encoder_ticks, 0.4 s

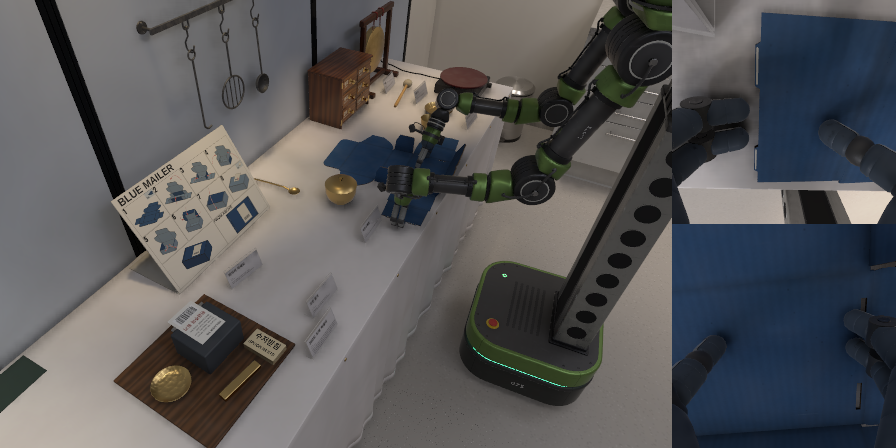R joints -12 11 83 37 -77 94, 561 -59 20, 19 -1 -98, 1 -100 2, 91, tips 0 -54 145, 12 53 147, -12 56 145. L joints 14 13 75 46 -99 80, 530 238 3, 0 -12 -99, 2 -99 12, 47, tips 0 33 129, 12 -31 130, -12 -32 130. Torso joints 618. Base. Camera 264 1371 1006, 30 -68 -67, -91 -41 1
1910,2168,2987,2471,1173,3118,91,0,-54,145,12,53,147,-12,56,145,2210,2198,2901,2572,927,2953,47,0,33,129,12,-31,130,-12,-32,130,618,0,0,2048

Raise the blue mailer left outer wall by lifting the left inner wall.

1912,2169,2965,2474,1185,3099,90,0,-54,146,12,53,147,-12,53,147,2191,2195,2902,2574,942,2965,48,0,33,129,12,-32,131,-12,-32,130,617,0,0,2048
